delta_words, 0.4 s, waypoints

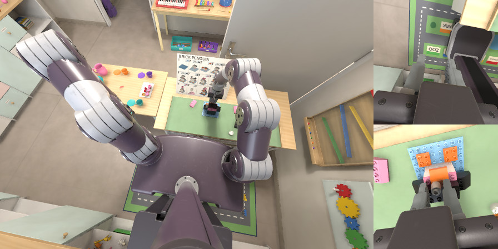R 187 775 481, 0 100 -1, 98 0 -18, 26. L -335 690 293, 0 100 0, 99 0 -17, 36. Base. Camera 898, 0 93 36, 100 0 0

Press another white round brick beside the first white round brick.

R right 1 up 17 near 1 close 1 L right 0 B500500500
